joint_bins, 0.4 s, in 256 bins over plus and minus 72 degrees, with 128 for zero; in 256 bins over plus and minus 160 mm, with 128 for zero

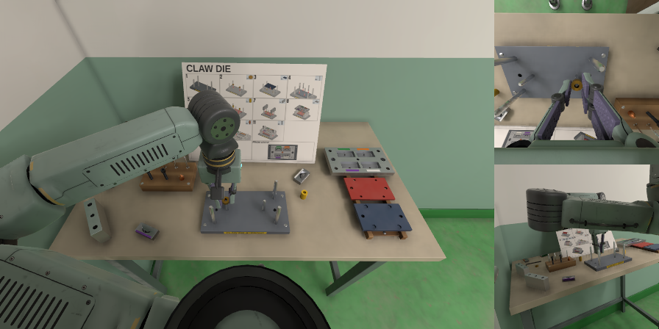R joints -81 98 76 139 74 93 121, 527 55 80, 0 0 -100, 0 100 0, 18. Torso joints 618. Base. Head 0 49. Camera 234 0 545, 66 0 -76, 0 -100 0

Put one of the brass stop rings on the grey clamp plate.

128 124 138 130 138 124 127 26 128 128 128 128 128 128
